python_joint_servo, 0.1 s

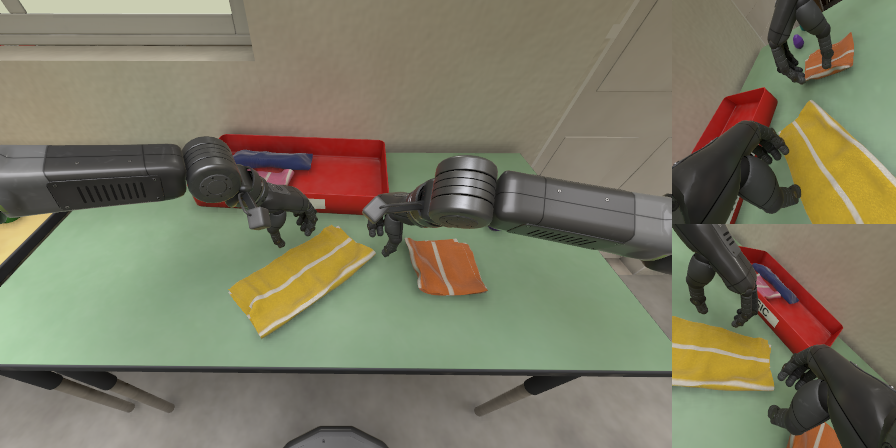R joints 93 44 -86 120 59 -70 65, 474 -86 109, -4 10 -99, 96 29 -1, 35, tips 15 22 124, 21 72 125, 4 72 126, -13 73 122, -28 75 109. L joints 111 41 -112 106 89 -40 13, 503 86 90, -1 2 -100, -60 80 3, 44, tips 15 -17 125, 21 -76 125, 4 -76 126, -13 -77 122, -28 -78 109. Torso joints 211. Base. Head 0 40. Camera 139 0 517, 68 0 -73, 0 -100 0
right.servo_j([1.626, 0.776, -1.501, 2.102, 1.025, -1.220, 1.143])
right.gripper.move(0.035)
right.move_thumb(0.015, 0.022, 0.124)
right.move_index(0.021, 0.072, 0.125)
right.move_middle(0.004, 0.072, 0.126)
right.move_ring(-0.013, 0.073, 0.122)
right.move_little(-0.028, 0.075, 0.109)
left.servo_j([1.944, 0.716, -1.954, 1.850, 1.557, -0.702, 0.228])
left.gripper.move(0.044)
left.move_thumb(0.015, -0.017, 0.125)
left.move_index(0.021, -0.076, 0.125)
left.move_middle(0.004, -0.076, 0.126)
left.move_ring(-0.013, -0.077, 0.122)
left.move_little(-0.028, -0.078, 0.109)
torso.move(0.211)
base.move(0.000, 0.000, 0.000)
head.move(0.001, 0.698)

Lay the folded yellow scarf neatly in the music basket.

right.servo_j([1.618, 0.759, -1.494, 2.155, 0.955, -1.332, 1.349])
right.gripper.move(0.036)
right.move_thumb(0.015, 0.021, 0.124)
right.move_index(0.021, 0.073, 0.125)
right.move_little(-0.028, 0.076, 0.109)
left.servo_j([1.923, 0.665, -1.937, 1.793, 1.569, -0.694, 0.212])
left.move_thumb(0.015, -0.017, 0.124)
left.move_little(-0.028, -0.079, 0.109)
